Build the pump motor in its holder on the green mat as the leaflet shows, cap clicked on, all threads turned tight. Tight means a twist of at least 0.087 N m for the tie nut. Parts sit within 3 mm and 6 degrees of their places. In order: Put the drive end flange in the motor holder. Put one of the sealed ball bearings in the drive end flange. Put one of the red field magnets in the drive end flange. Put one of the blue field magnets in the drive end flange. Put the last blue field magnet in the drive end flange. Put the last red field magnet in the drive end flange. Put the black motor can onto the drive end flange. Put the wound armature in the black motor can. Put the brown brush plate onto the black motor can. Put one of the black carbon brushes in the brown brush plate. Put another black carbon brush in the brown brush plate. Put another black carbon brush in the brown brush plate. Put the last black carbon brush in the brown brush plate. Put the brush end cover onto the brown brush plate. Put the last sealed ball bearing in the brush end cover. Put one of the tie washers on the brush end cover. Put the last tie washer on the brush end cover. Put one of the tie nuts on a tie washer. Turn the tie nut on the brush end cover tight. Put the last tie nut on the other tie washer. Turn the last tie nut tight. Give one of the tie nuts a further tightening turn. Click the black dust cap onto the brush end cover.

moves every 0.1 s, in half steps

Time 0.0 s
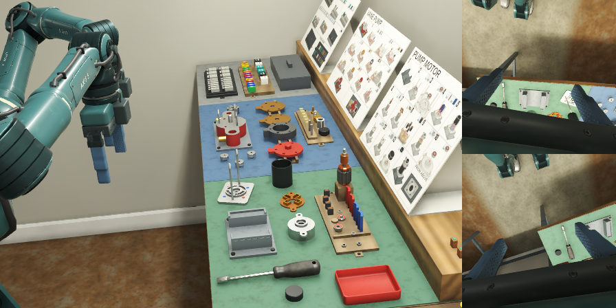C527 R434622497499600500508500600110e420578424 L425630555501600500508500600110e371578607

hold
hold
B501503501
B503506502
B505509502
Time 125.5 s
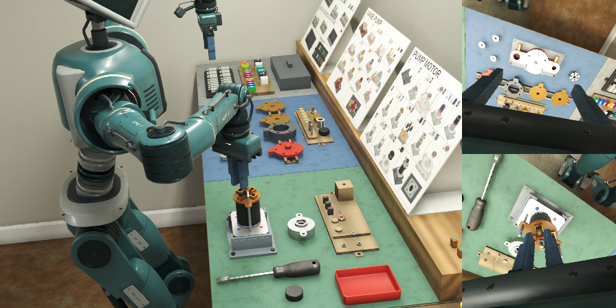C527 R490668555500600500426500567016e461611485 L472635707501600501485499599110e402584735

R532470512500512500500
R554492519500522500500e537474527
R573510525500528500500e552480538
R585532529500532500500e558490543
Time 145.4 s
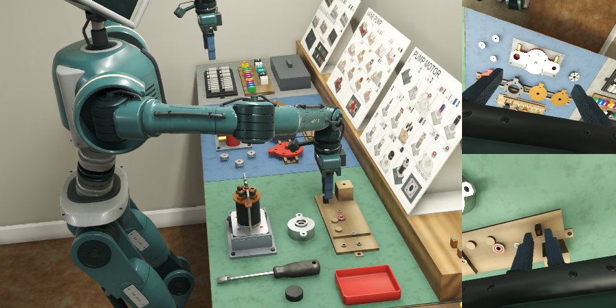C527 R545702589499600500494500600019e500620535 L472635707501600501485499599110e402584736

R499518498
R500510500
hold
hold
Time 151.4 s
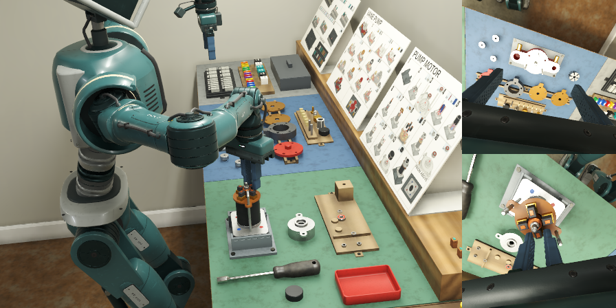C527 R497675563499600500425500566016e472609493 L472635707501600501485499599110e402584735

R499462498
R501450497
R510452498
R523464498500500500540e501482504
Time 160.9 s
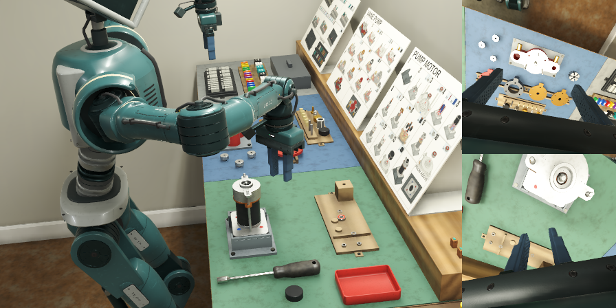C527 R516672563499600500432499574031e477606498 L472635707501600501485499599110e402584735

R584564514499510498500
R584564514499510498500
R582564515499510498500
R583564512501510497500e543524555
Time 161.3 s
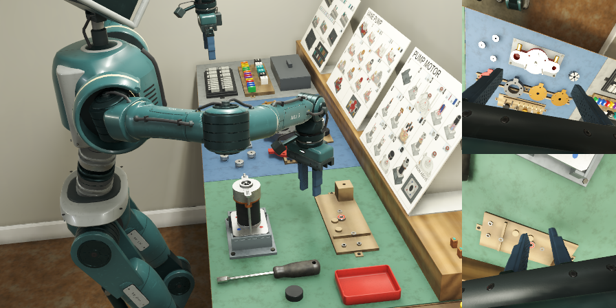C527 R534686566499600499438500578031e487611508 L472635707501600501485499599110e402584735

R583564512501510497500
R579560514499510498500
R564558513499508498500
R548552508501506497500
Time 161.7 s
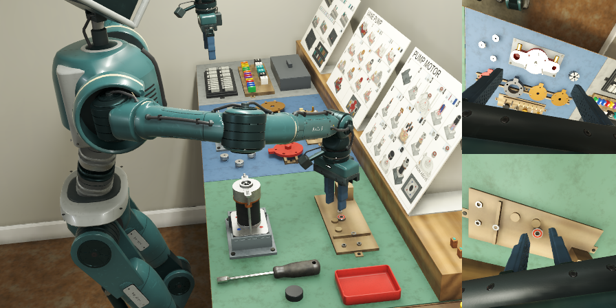C527 R548698568499600499443500582031e495618520 L473635707501600501485499599110e402584736

R527540503502504499500
R511526502
R503512501
R502504499499500498500
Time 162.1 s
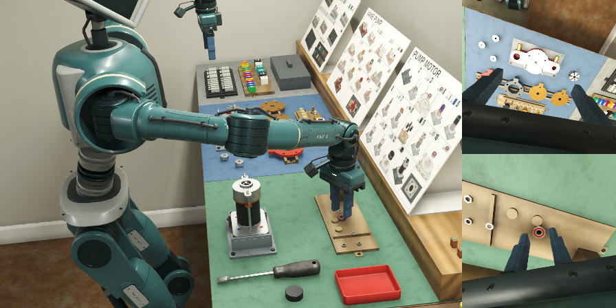C527 R551703569499600500444500583031e497622523 L472635707501600501485499599110e402584736

hold
R500500500
hold
R500506500
R500514500
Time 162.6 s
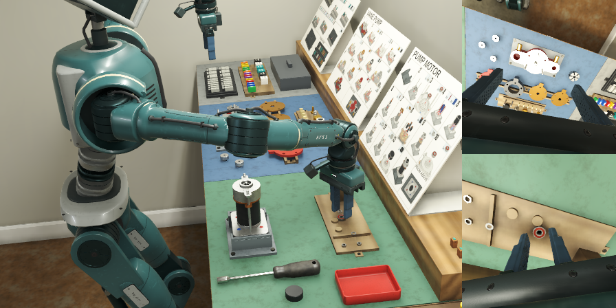C527 R551704569500600500444500583031e497622523 L472635707501600501485499599110e402584736

R498518501
R500516500
R500510500
hold
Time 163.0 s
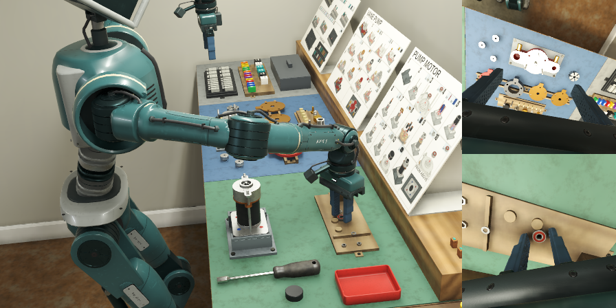C527 R551707569500600500444500583031e497624524 L472635707501600501485499599110e402584736

hold
R500500500500500500495
hold
R500500500500500500495
R500500500500500500495
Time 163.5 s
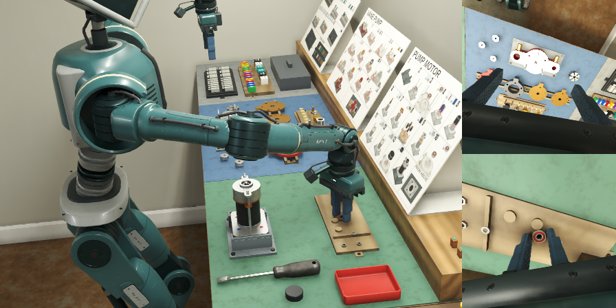C527 R551707569500600500444500583022e497624524 L472635707501600501485499599110e402584736

hold
R500500500500500500495
hold
R500500500500500500495
R500494500
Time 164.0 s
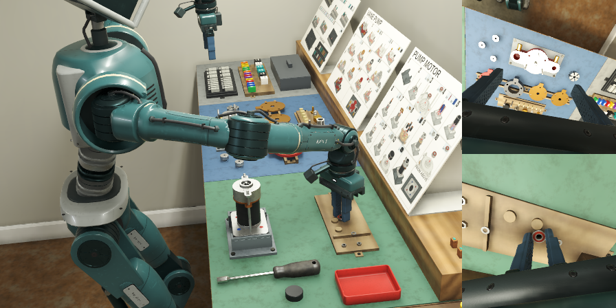C527 R551707569500600500444500583021e497624524 L472635707501600501485499599110e402584736

R500486500
R498472501
R493458498e496472489 Le502500499
R480448497500498500500e489466476
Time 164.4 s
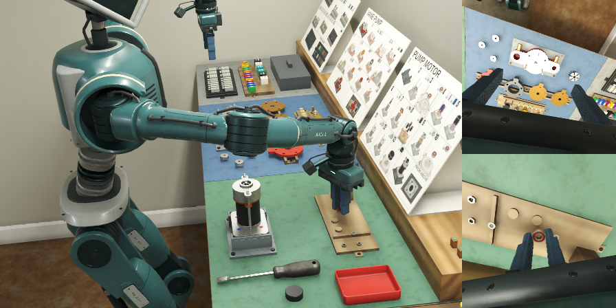C527 R550700568500600500444500583021e496621522 L473635707501600501485499599110e402584736

R459446493500496500500e483464464
R439446490501492502500
R425442487501490502500
R418440485500490500500
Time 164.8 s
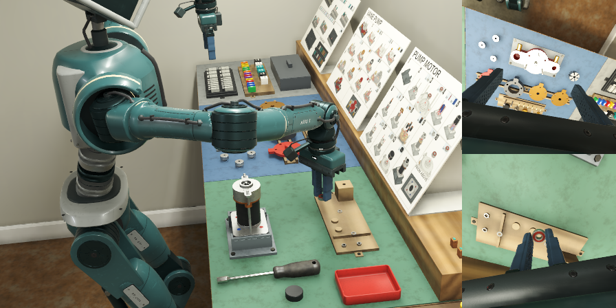C527 R537688566500600500439500579021e491613513 L472635707501600501485500599110e402584735

R415440484500488500500
R414440485499488503500e456472450
R414440486499488503500e456472454
R414440486501490502500e455480457
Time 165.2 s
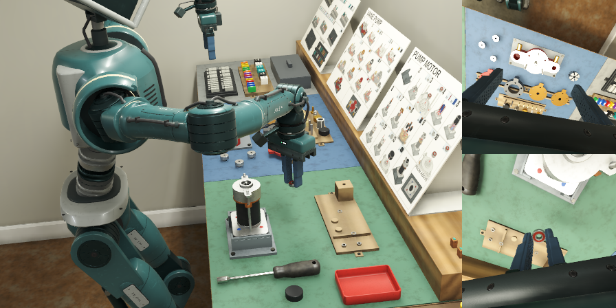C527 R519675563500600500433500574021e481608501 L472635707501600501485499599110e402584735

R414440485501490502500e453488459
R414446485499488503500e454490461
R414456485499488503500e452492462
R423474487500490500500
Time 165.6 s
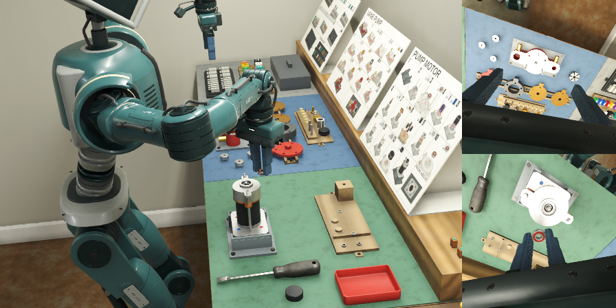C527 R501664560500600500427500569021e471605493 L472635707501600501485500599110e402584736

R438496488500492500500
R459510493501494502500
R477518496
R489516500
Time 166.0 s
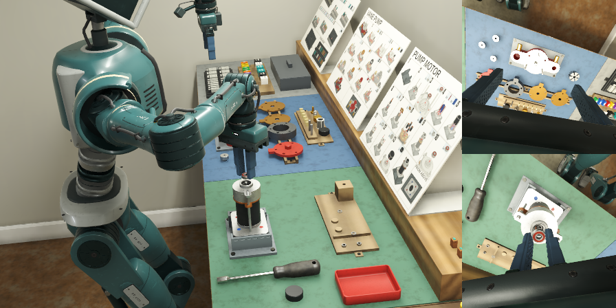C527 R493666559500600500425499566021e466607489 L472635707501600501485500599110e402584735

hold
R500502500
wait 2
R500502500
R500504500
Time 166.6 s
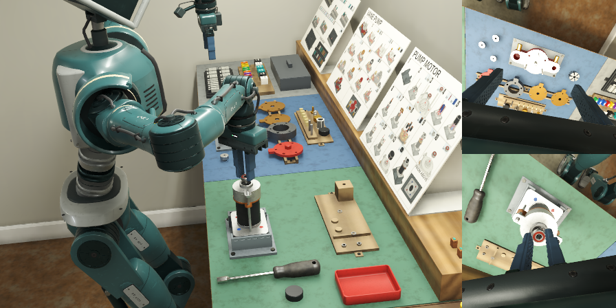C527 R493667559500600500425499566021e466608489 L472635707501600501485499599110e402584735

R500510500
R502514499
R500516500
R500512500
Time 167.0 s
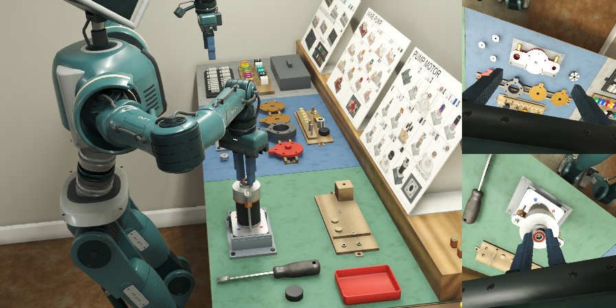C527 R493670559500600500425499566021e466609489 L472635707501600501485499599110e402584735

R500508500
hold
R500502500
hold
R500502500500500500510
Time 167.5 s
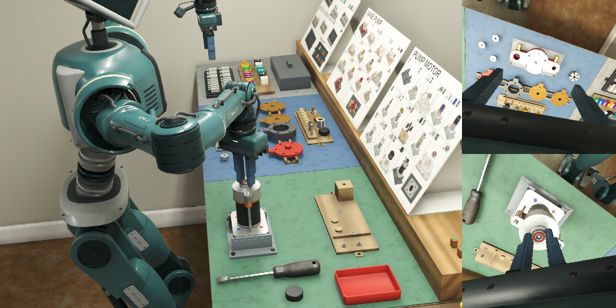C527 R493670559500600500425499566021e466609489 L472635707501600501485499599110e402584735

R500502500500500500508
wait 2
R502500499
R502492499
R503482501500498500500
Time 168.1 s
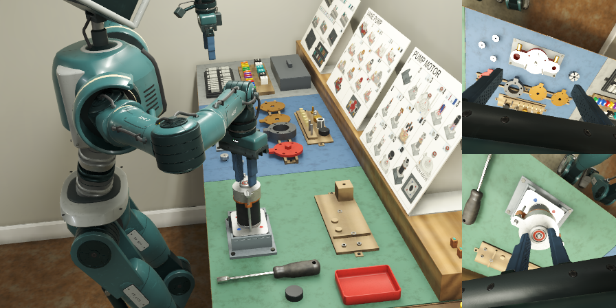C527 R493670559499600500425499566029e466609489 L472635707501600501485499599110e402584735

R510472503
R522470507500496500491
R542482515500494500500
R563500520500492500500
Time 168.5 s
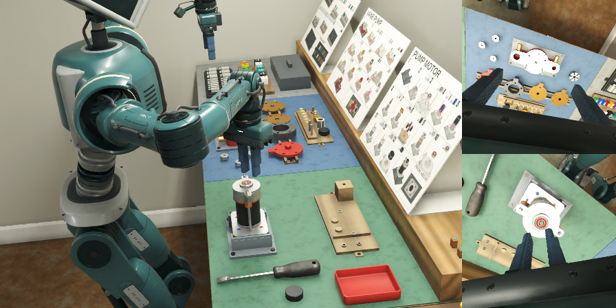C527 R498665560499600500423499564020e469607491 L472635707501600501485499599110e402584735

R577522525500490500500e548490540
R584542527500490500500e553496547
R587554528499490498500
R586560526499490498500
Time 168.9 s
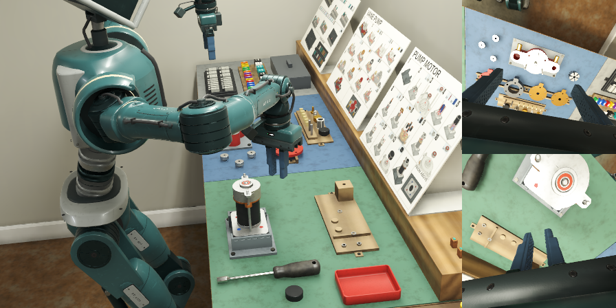C527 R515672566499600500419499558020e480606500 L472635707501600501485499599110e402584735

R586562526499488498500
R584562527500488500500
R584562527500488500500e545524560
R586562526501490497500
